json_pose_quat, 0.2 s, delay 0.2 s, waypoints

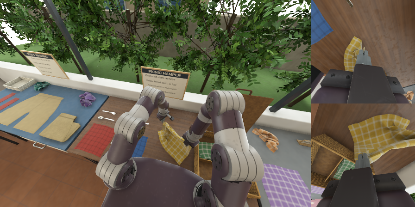R 348 -125 208, 7 1 -100, 62 78 5, 3. L 515 90 176, 6 -1 -100, 79 -61 5, 2. Base. Head 15 48. Camera 19 20 955, 64 17 -75, 26 -97 0
{"right": {"position": [0.348, -0.125, 0.208], "rotation": [0.030, 0.329, 0.944, 0.014], "gripper": 0.003}, "left": {"position": [0.515, 0.090, 0.176], "rotation": [0.017, 0.898, 0.439, 0.028], "gripper": 0.002}, "base": [0.000, 0.000, 0.000], "head": [0.262, 0.839]}

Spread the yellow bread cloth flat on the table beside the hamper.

{"right": {"position": [0.366, -0.126, 0.237], "rotation": [0.037, 0.299, 0.953, 0.020], "gripper": 0.006}, "left": {"position": [0.517, 0.100, 0.203], "rotation": [0.023, 0.883, 0.467, 0.032], "gripper": 0.000}}
